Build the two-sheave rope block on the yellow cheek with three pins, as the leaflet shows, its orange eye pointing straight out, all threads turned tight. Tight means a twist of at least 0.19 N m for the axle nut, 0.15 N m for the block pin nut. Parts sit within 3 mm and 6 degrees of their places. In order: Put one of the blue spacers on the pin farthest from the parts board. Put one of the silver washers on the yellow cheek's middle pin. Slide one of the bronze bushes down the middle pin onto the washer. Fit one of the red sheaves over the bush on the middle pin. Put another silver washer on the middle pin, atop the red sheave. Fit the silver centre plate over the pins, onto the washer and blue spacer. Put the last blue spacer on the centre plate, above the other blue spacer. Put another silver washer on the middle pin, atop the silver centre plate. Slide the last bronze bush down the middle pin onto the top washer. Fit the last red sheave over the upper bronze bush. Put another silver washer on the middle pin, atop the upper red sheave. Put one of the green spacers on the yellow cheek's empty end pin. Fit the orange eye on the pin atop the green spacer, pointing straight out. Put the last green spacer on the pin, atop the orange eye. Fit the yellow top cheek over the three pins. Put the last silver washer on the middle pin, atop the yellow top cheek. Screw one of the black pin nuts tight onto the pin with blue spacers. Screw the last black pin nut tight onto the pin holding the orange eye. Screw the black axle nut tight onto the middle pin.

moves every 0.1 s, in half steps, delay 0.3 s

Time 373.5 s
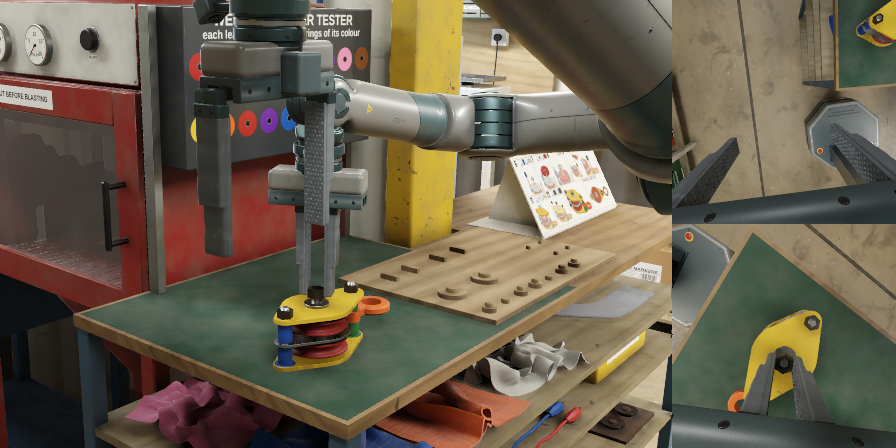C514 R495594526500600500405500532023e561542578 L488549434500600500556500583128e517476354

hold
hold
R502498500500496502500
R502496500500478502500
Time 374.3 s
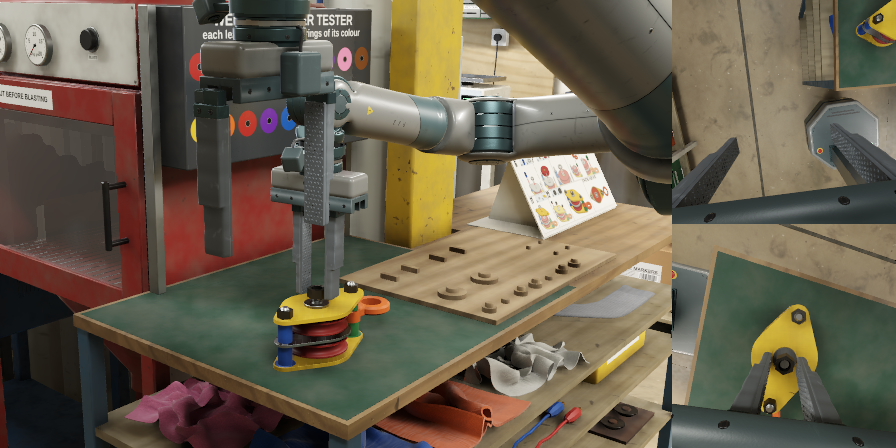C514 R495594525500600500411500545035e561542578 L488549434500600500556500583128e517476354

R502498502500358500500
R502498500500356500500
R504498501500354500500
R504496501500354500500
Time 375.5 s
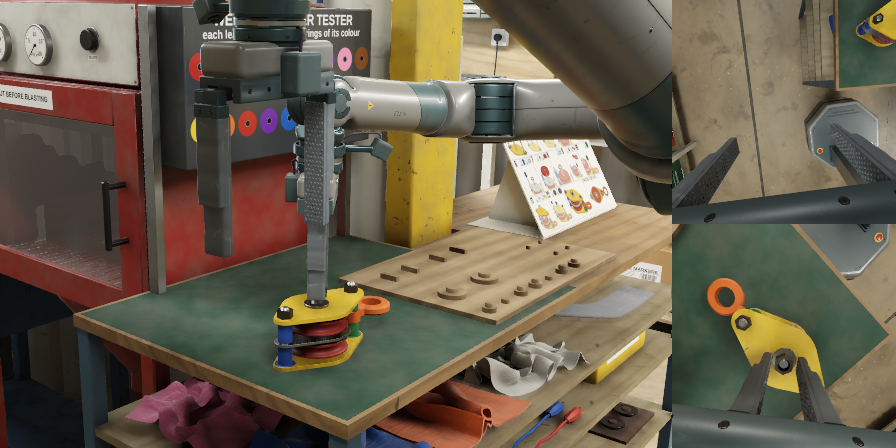C514 R495594526500600500517500402035e561534580 L488549434500600500556500583128e517476354

R504496501500354500500
R504496501500354500500
R504498501500354500500
R502498500500354500500
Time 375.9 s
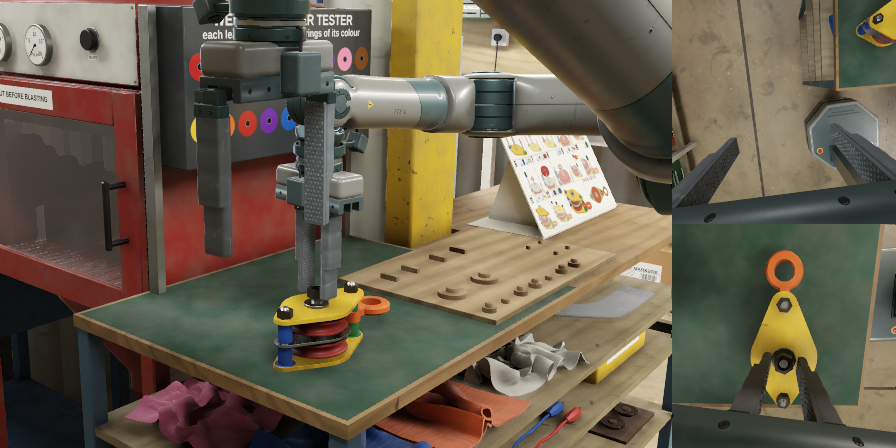C514 R495594526500600500583500444035e561532580 L488549434500600500556500583128e517477354

R502498500500354500500
R502498500500354500500
R504498501500354500500
R504498501500354500500
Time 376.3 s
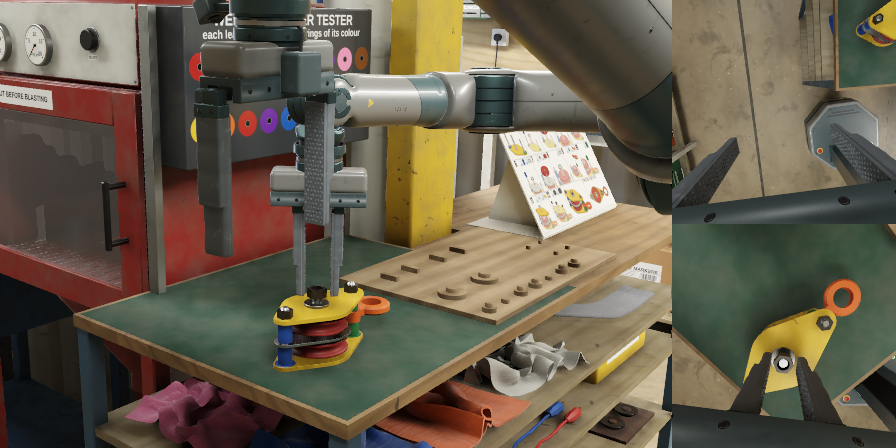C514 R495594526500600500598500521035e561530581 L488549434500600500556500583128e517476354

R504498501500356500500
R504498501500376502500
R502496500500402502500
R502496500502438502500
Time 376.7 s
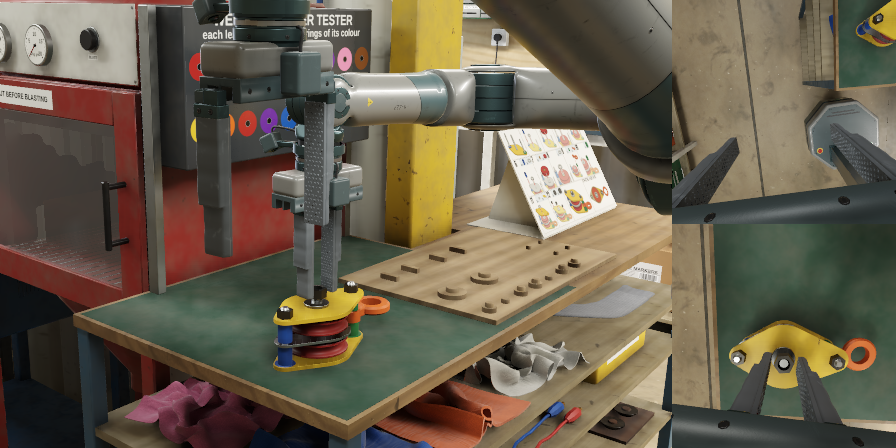C514 R495594526500600500553500585035e561529581 L488549434500600500556500583128e517476354

R502496500502468500500
hold
R504498501500496500479
hold
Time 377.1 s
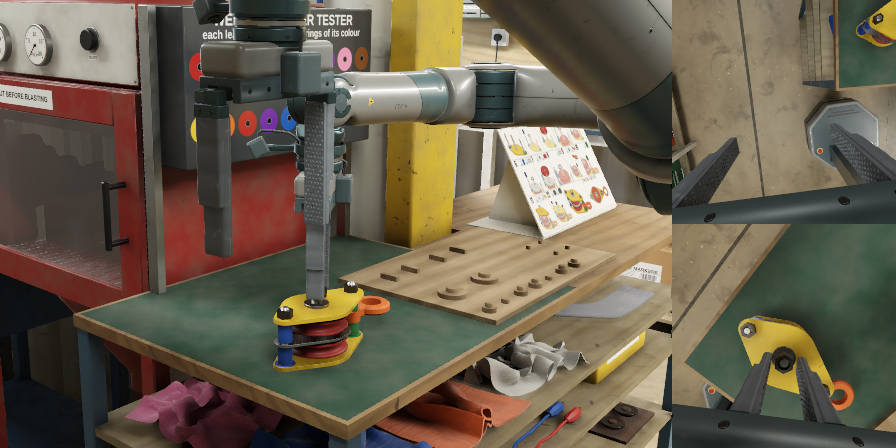C514 R495594526500600499505501600035e561528581 L488549434500600500556500583128e517476354

hold
hold
hold
hold
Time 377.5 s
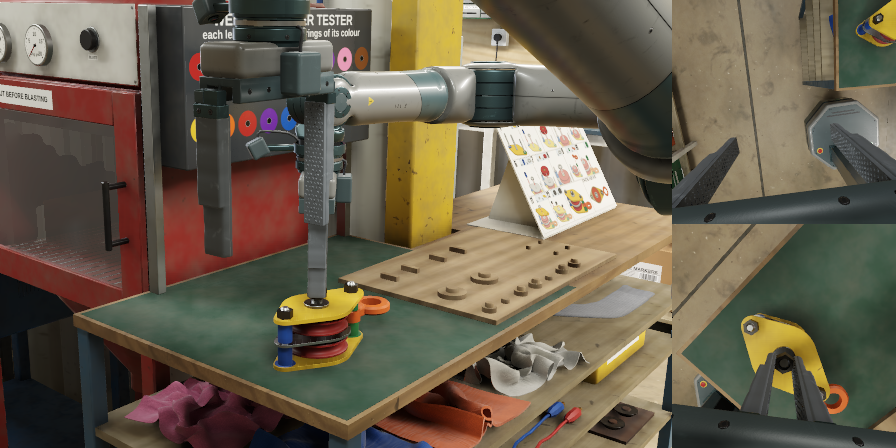C514 R495594526500600500500500600023e561528581 L488549434500600500556500583128e517476354

R504498501500524500500
R504498501500550500500
R504498501500586500500e499516496
R504498501498614500500
R504498501498634500500
R504498501498642500500
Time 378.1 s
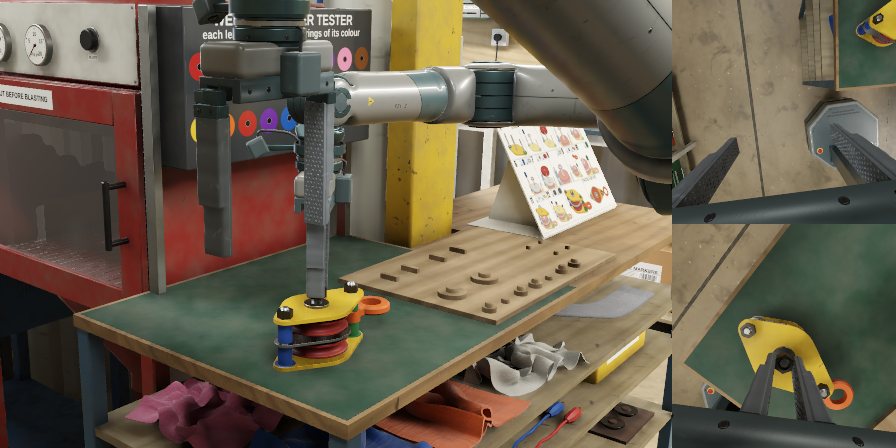C514 R495594526500600500521500598023e561529581 L488549434500600500556500583128e517476354

R504498501498644500500
R504498501498646502500
R504498501498646502500
R504498501498646502500
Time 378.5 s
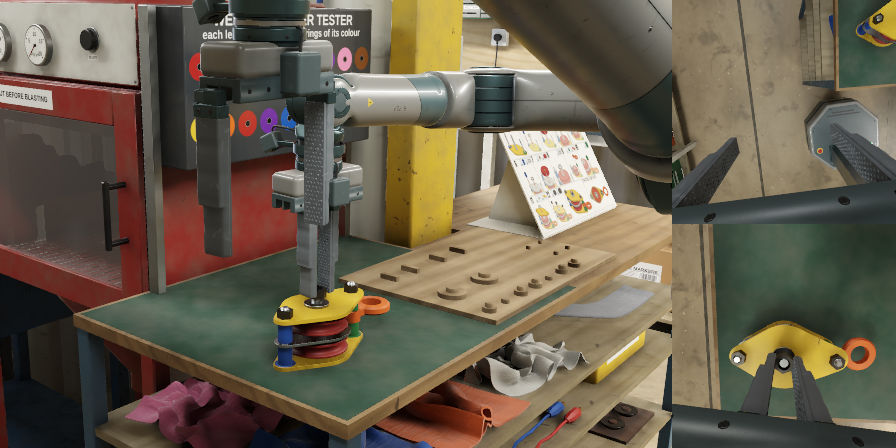C514 R495594526500600500582500557023e561531580 L488549434500600500556500583128e517476354

R504498501500646502500
R504498501500646500500
R504498501500646500500
R504498501500646500500
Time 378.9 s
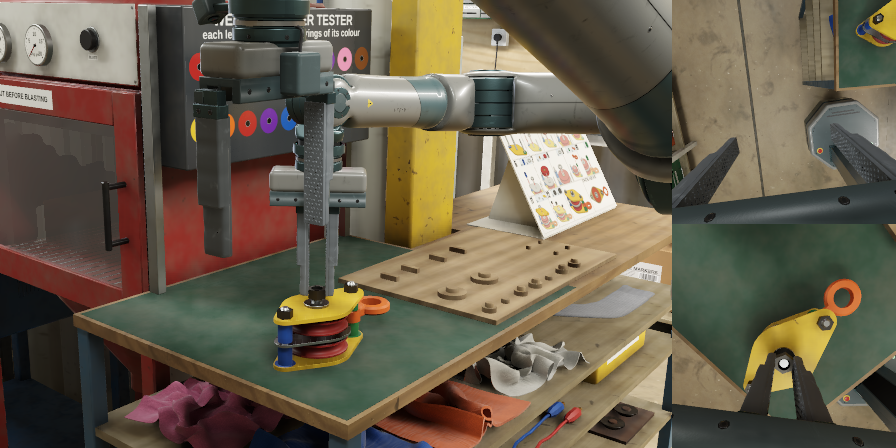C514 R495594526500600500600500491023e561532580 L488549434500600500556500583128e517476354

R504498501500646502500
R504498501500646502500
R504498501500646502500
R504498501500648500500
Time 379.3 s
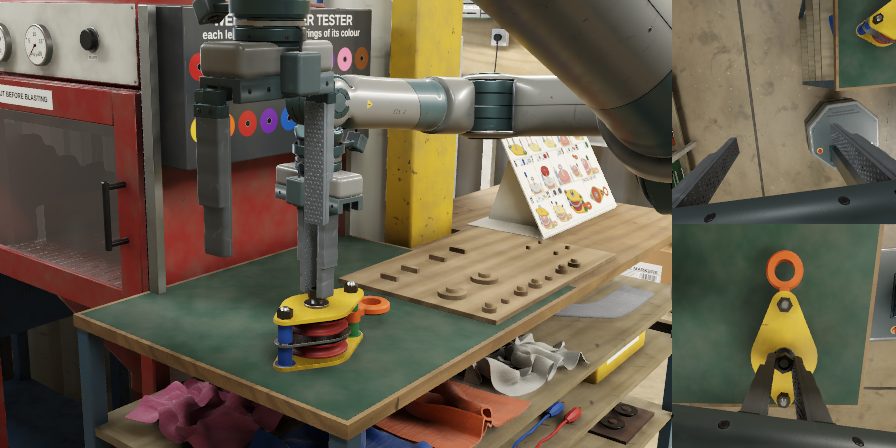C514 R495594526500600500563500422023e561533580 L488549434500600500556500583128e517476354

R504498501498648500500
R504498501498646502500
R504498501500646502500
R504498501500646502500
